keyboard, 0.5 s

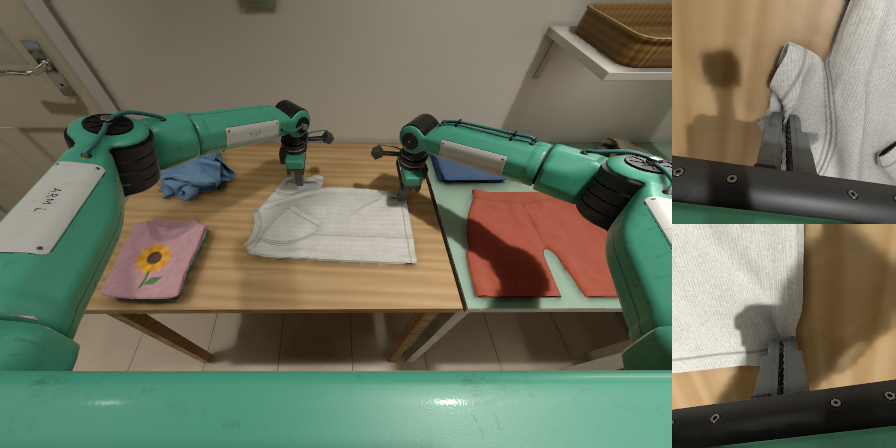R 191 588 547, -1 100 0, -1 0 100, 2. L -111 588 611, 0 100 1, 1 1 -100, 5. Base. Head 0 53. Camera 603, 0 80 60, 100 0 0

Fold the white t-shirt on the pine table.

R> r1 s1 z3 L> r4 s2 x5
